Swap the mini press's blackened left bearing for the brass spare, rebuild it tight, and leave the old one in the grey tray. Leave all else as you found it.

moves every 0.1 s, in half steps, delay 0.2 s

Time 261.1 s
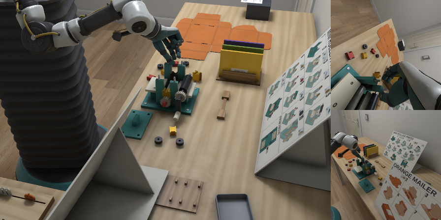C538 R507651511548587486527500596029t515525624i523569626m506569625r490540566l478539560e404624506

R499546502t500505500i500494499m500495500
R498530501
R498512501i500494500m500495500
Rt500504500i500496500m500495500
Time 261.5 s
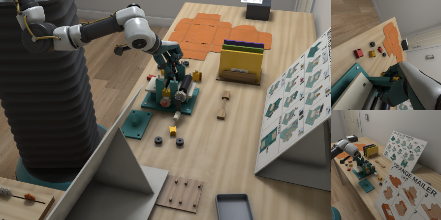C538 R507661511548587486527500596024t515527624i523566625m506567625r490540566l478539560e403625509

Ri500496500m500495500
Rt500503500i501500500m500497500
R498498501t501504499i500497499m500498499
Rt501511497i499494498m500495497r500500497l501500497
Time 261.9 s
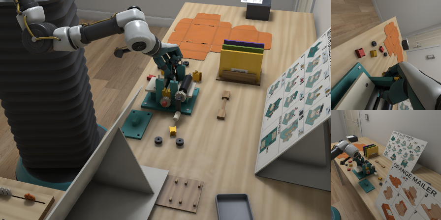C538 R507662511548587486527500596017t515530624i524562626m506562626r490540566l478539560e403626509

Rt502516495i498491497m500492496
Rr500500497
R499494502t502516495i499490497m500491497r500500497l501500497
R499484502r500500497
R499472502r500500497
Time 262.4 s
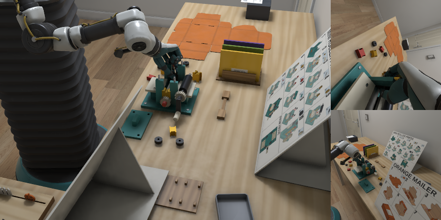C538 R507662511548587486527500596014t515532624i523561625m506561625r490540563l479539557e402626509

R498460501i498491497r500500497l500500498
R498454501
R498454501
R499454502m499492496r500501498l500501498
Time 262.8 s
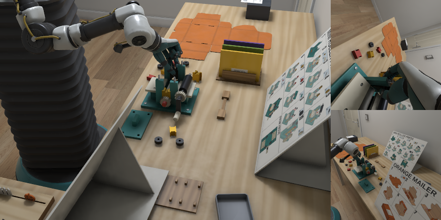C538 R507656511548587486527500596014t515532624i524561625m507561626r490540559l479539553e403625508

R498454501
R498454501
R498454501r499501499l500501499
R498452499500502500500
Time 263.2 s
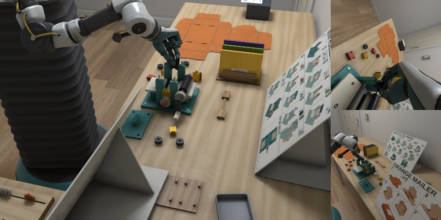C538 R507647511548587486527500596014t515532624i524561625m507561625r491540557l479540552e404623505

R496448491500512500500
R493450475500524500500r500502499l500501500
R486466454501542498500
R483484437500558500500
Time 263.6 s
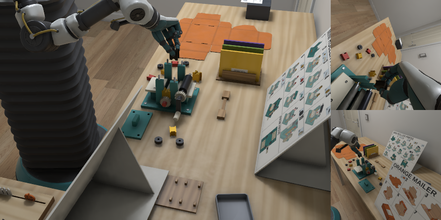C538 R506637508546587482536500593014t515532624i524561625m506561625r490542556l478541551e404621501

R481490430500564500500
R483490428498566499500
R484490427498568499500
R484490427498568499500
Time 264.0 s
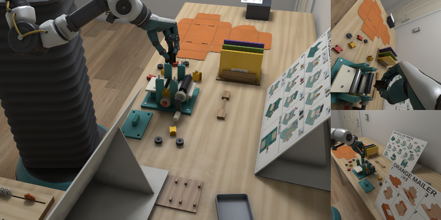C538 R502634492533587464574500568014t515532624i524561625m506561625r490543556l478542551e397621497

R483492424498568499500
R484492425498568499500
R485490423498568501500
R485490423498566501500
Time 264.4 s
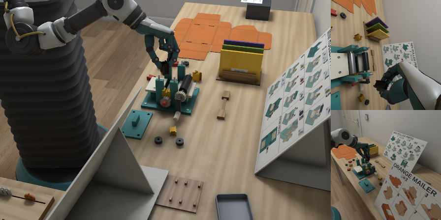C538 R498633475512587452597499523014t515532624i524561625m506561625r490543556l478542551e397621498

R485490423498568499500
R485490423498568499500
R483490422499568502500
R483490422499566502500
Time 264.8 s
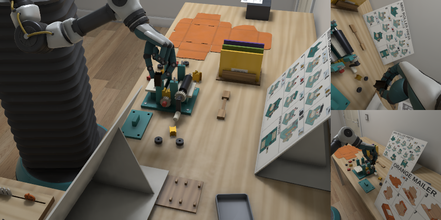C538 R494632460491587452598499480014t515532624i524561625m506561625r490543556l478542551e402620499

R484490425498564501500
R485492429498560501500
R487492446499546502500
R491492468499528502500
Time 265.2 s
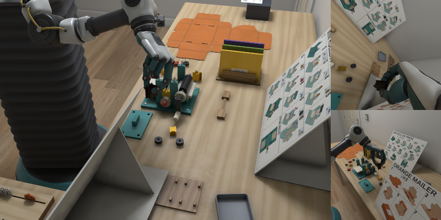C538 R490631441467587464573500432014t515532624i524561625m506561625r490543556l478542551e416612500

R493494488498514501500
hold
hold
hold
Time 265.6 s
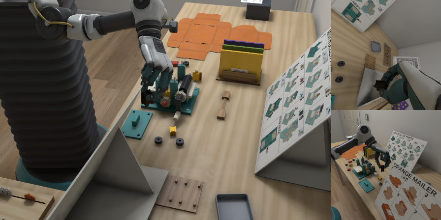C538 R489630436461587468563500423014t515532624i524561625m506561625r490543556l478542551e420609500

hold
hold
hold
R497496503
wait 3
B501497501
B505489505
